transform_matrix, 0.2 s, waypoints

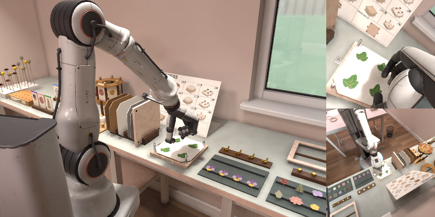R 496 -174 88, -14 3 -99, 87 -47 -14, 26, tips 23 33 155, 24 100 156, 9 62 106, -14 57 94, -30 55 85. Base. Camera -459 -382 664, 88 25 -39, 26 -96 -2
matrix: 0.465 0.874 -0.138 0.496 0.884 -0.466 0.033 -0.174 -0.036 -0.137 -0.990 0.088; gripper: 0.026; thumb: 0.023 0.033 0.155; index: 0.024 0.100 0.156; middle: 0.009 0.062 0.106; ring: -0.014 0.057 0.094; little: -0.030 0.055 0.085
base: 0.000 0.000 0.000

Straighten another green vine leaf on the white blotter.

matrix: 0.370 0.919 -0.138 0.500 0.929 -0.368 0.045 -0.166 -0.009 -0.145 -0.989 0.089
